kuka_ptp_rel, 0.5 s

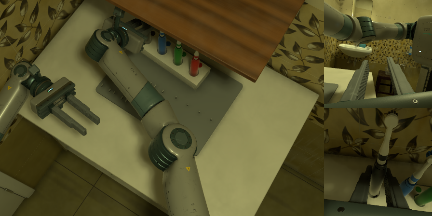R joints 79 -6 -66 36 12 -81 -104, 940 -92 964, 64 -45 -62, -58 -82 0, 26. L joints 60 25 -55 63 -26 100 -66, 579 63 1032, -63 -77 12, -71 63 31, 40. Torso joints 665. Base. Camera 234 -137 2109, 34 0 -94, -1 -100 0

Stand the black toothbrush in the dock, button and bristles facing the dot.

R: PTP_REL {A1 -1.86, A2 -0.65, A3 -0.92, A4 -1.64, A5 -1.50, A6 2.16, A7 1.59}
R: GRIP(0.1)
